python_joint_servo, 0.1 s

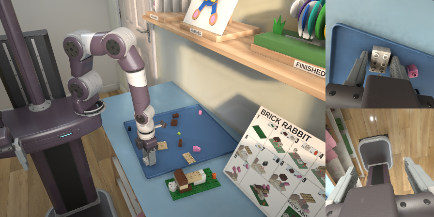R joints -18 4 5 125 0 46 18, 336 -97 260, 0 0 -100, 0 -100 0, 94. L joints 44 7 64 102 -1 6 -129, 239 360 23, 0 0 -100, -100 -8 0, 45. Torso joints 676. Base. Camera 974 114 742, -78 34 -52, 43 90 -5
right.servo_j([-0.319, 0.077, 0.089, 2.179, 0.000, 0.797, 0.319])
right.gripper.move(0.094)
left.servo_j([0.762, 0.130, 1.125, 1.778, -0.013, 0.104, -2.243])
left.gripper.move(0.045)
torso.move(0.676)
base.move(0.000, 0.000, 0.000)

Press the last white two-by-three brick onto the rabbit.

left.servo_j([0.763, 0.131, 1.125, 1.778, -0.014, 0.104, -2.243])
